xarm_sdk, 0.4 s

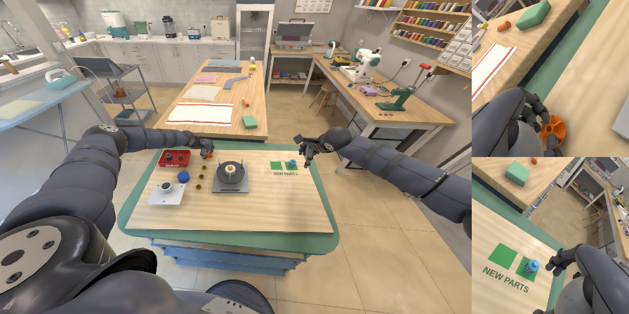R 667 -67 163, 0 0 -100, 97 26 0, 59, tips 14 9 124, 24 84 126, 6 83 125, -10 40 66, -21 39 59. L 649 410 15, 0 0 -100, -99 12 0, 6, tips 17 -31 107, 19 -60 108, 7 -44 70, -10 -41 62, -21 -40 56. Base. Head 22 46. Camera 125 31 652, 65 26 -72, 38 -93 0
right.set_servo_cartesian([666.8, -67.0, 162.7, -180.0, -0.1, 105.1])
right.set_gripper_position(524)
right.move_thumb(14.5, 9.5, 124.5)
right.move_index(23.7, 84.0, 125.7)
right.move_middle(6.3, 83.3, 125.4)
right.move_ring(-9.8, 40.4, 65.9)
right.move_little(-21.1, 39.3, 59.2)
left.set_servo_cartesian([649.4, 409.7, 15.4, -179.9, 0.0, -96.7])
left.set_gripper_position(52)
left.move_thumb(17.2, -31.1, 106.8)
left.move_index(18.6, -60.4, 107.7)
left.move_middle(6.7, -43.7, 69.8)
left.move_ring(-9.9, -40.6, 61.6)
left.move_little(-21.0, -39.6, 56.0)
base.move(0.0, 0.0, 0.0)
head.move(22.1, 45.8)

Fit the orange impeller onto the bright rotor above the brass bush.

right.set_servo_cartesian([666.7, -67.1, 163.1, -180.0, -0.1, 105.1])
right.set_gripper_position(522)
right.move_thumb(14.5, 9.4, 124.5)
right.move_index(23.7, 84.2, 125.7)
right.move_middle(6.3, 83.9, 125.5)
right.move_ring(-9.8, 40.4, 66.0)
right.move_little(-20.8, 39.4, 59.3)
left.set_servo_cartesian([634.5, 381.6, 79.6, -179.8, 0.0, -95.7])
left.set_gripper_position(0)
left.move_thumb(20.2, -49.0, 96.4)
left.move_index(22.0, -42.9, 97.1)
left.move_middle(6.7, -43.7, 65.7)
left.move_ring(-9.9, -41.5, 57.7)
left.move_little(-21.3, -40.9, 52.6)
